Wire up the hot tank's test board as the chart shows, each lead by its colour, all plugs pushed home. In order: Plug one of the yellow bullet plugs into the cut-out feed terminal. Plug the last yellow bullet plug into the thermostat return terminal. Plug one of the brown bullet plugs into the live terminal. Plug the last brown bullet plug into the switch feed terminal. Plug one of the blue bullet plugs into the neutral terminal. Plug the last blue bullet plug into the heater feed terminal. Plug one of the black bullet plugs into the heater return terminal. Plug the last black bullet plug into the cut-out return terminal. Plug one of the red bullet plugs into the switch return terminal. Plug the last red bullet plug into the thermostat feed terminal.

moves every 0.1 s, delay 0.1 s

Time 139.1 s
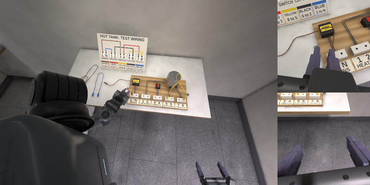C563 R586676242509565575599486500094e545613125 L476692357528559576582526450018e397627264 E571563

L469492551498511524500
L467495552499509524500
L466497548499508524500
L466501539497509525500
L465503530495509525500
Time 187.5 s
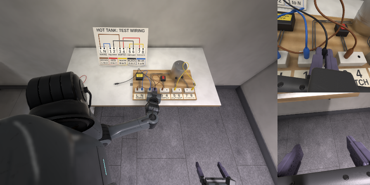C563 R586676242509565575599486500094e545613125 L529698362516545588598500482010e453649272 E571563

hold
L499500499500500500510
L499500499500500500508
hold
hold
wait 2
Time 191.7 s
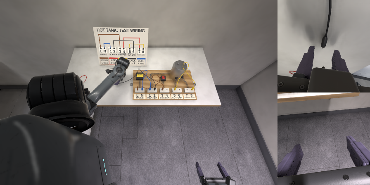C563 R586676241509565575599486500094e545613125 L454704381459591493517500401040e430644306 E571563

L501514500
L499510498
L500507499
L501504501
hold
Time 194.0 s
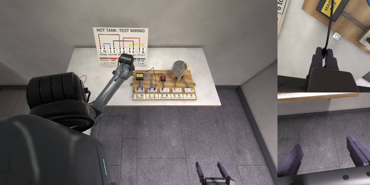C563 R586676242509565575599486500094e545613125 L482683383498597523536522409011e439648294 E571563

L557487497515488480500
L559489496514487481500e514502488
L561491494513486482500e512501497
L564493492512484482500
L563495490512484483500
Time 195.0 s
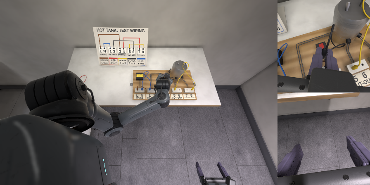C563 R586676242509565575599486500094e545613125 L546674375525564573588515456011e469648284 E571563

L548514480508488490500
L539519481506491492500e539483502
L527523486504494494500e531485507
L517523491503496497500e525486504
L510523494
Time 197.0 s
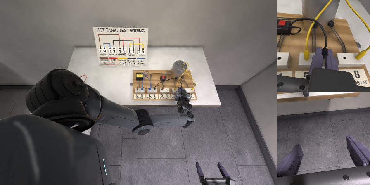C563 R586676242509565575599486500094e545613125 L577696362515545588598500483011e502633284 E571563

L496513498
L495516497
L493519497
L492519496
L491519495
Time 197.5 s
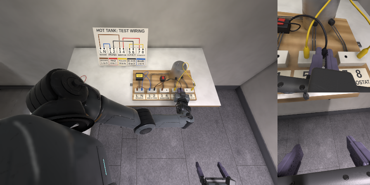C563 R587676242509565575599486500094e545613125 L577698362516542589598499482011e503632285 E571563

L491518495
L493514496
L495509498
L497504499
L499501500
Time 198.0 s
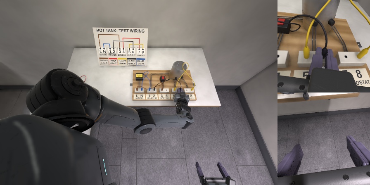C563 R587676242509565575599486500094e545613125 L577698362516543589598499482011e503632285 E571563

L499500500
hold
hold
L499500500500500500510
L499500500500500500507
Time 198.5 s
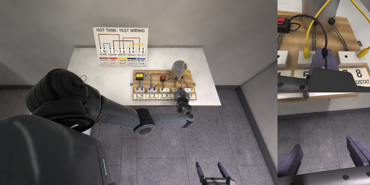C563 R587676242509565575599486500094e545613125 L577698362516545588598500482011e503632285 E571563

hold
hold
L499494495
L495485487
L490477484500501498500e470519486
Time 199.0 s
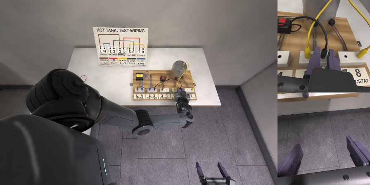C563 R586676242509565575599486500094e545613125 L576696360516545588598500482018e501633284 E571563

L485471486500503494500e456524493
L482467488500504491500e450525498
L473466492499505489500e442524502
L463465496498506488522e434521504
L453471505498505489500e431514506
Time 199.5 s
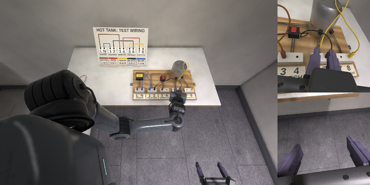C563 R587676241509565575599486500094e545613125 L565679354528544585596485476018e476646280 E571563

L448481515498505491500
L446488524497504494500
L447491529497503497500
L449493533497501499500
L450496535497500501500
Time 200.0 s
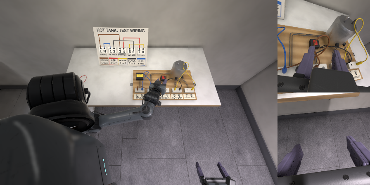C563 R586676242509565575599486500094e545613125 L536670365540545580591472470040e439649286 E571563

L450498536497500503500e453485522
L449498537497500505500
L449498536497499506500
L448499534497498507500
L446501531497498508500
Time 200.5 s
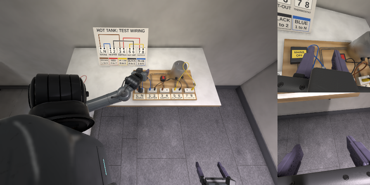C563 R586676242509565575599486500094e545613125 L507669385535553577594478473040e414640297 E571563

L443500528498498509500
L441501521498498510500
L439501514498498510500e470478493
L438502504498498510500e469476486
L437503495497499510500e470474479
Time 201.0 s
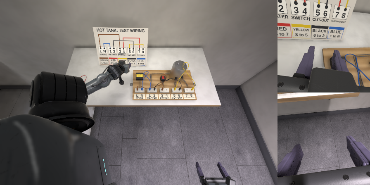C563 R586676242509565575599486500094e545613125 L474669397521561576597495477040e396629297 E571563

L439504485496500509500e477480466
L442505477495500508500e493493450
L445506470493500508500e508504441
L448507466491501508500e512502447
L449509464489501507500e508497458
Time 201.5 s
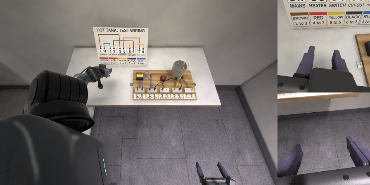C563 R586676242509565575599486500094e545613125 L444671387511570571597508477040e389622274 E571563

L450510463488501506500e505494469
L450512461485501506500e497489481
L450514460482501506500e492488494
L449516462480501506500e492493504
L449517463477501505500e484489515
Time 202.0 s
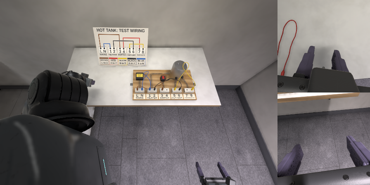C563 R586676242509565575599486500094e545613125 L413677363502588547595513472040e389617258 E571563

L451519467475501505500e472476530
L452521473474500505500e468470541
L454523480474500505500e469467553
L457525486474500504500e477473560
L461524491476500504500e489483561
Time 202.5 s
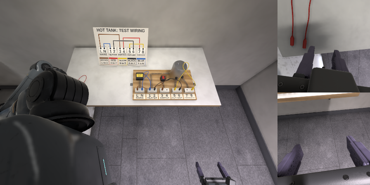C563 R586676241509565575599486500094e545613125 L386689348493600502594507466040e376605274 E571563

L467523494478500504500e497487560
L474522496482499503500e503492553
L480518498487499502500e507498542
L489511498492500502500
hold
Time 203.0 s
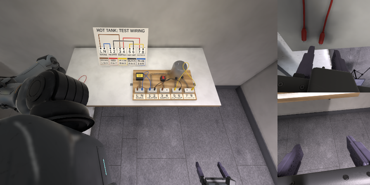C563 R586676242509565575599486500094e545613125 L370700345489594468594500466040e375599304 E571563

L500501500
hold
hold
hold
L500504502497500501483
L499508505494501502500e509501525
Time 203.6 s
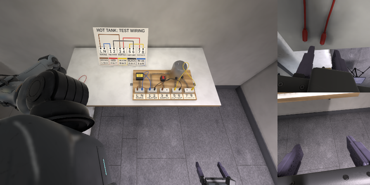C563 R586676242509565575599486500094e545613125 L370701345488594467594500466040e376599306 E571563

L499511507494501502500e512502530
L498513506494501502500
L499514502
L500512501499500501500
L500509500
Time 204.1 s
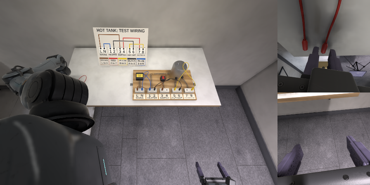C563 R586676242509565575599486500094e545613125 L369707347485589458593499464023e383602319 E571563

L500507500
L500504500
hold
L500501500500500500477
hold
hold
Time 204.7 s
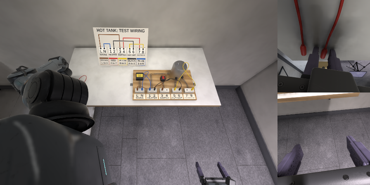C563 R586676242509565575599486500094e545613125 L369710347484589458593500465023e384604320 E571563

hold
hold
hold
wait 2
L502489500502501500500
L505476501505501500500e480476486
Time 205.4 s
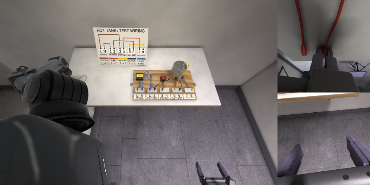C563 R586676242509565575599486500094e545613125 L369710347484589458594500465010e384604320 E571563

L509472504510502500500e477479470
L514472507516503501500e481496452
L518475508519504502500e487505447
L521477510519504502500e493507452
L525479513519504502500e497506459
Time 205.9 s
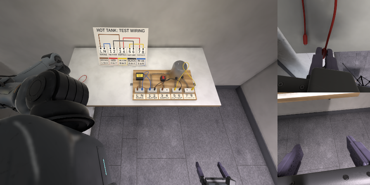C563 R586676242509565575599486500094e545613125 L374697350481595476592509461010e374598301 E571563

L528481514519505502500e499504465
L532484515519506502500e502506470
L536485518518507502500e508517471
L542486520518508502500e520534470
L545488522517508502500e529544471
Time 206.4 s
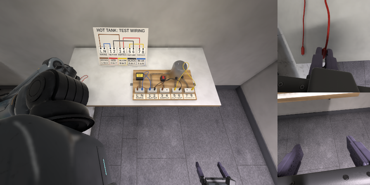C563 R586676242509565575599486500094e545613125 L392686358476596517586529458010e375603282 E571563

L547491523514508502500e534546476
L548492524512509501500e527531486
L549493525510510500500e511512501
L548494524508510498500e499501515
L549495523506511496500
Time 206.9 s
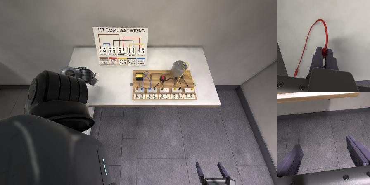C563 R587676241509565575599486500094e545613125 L418680371480587545578542454010e388621274 E571563

L551496521505511495500
L552497518504511492500
L553498515503511490500
L555499510503511488500
L556499506503510486500e508508511
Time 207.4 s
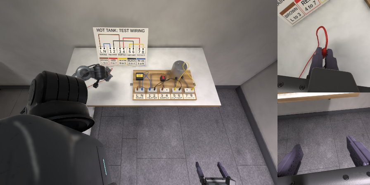C563 R586676242509565575599486500094e545613125 L447678382500584555572538442010e391625286 E571563

L556498501504508484500e508508504
L556498496504507482500
L555498491504505481500
L554498487505503482500
L553498484505500482500e516512484
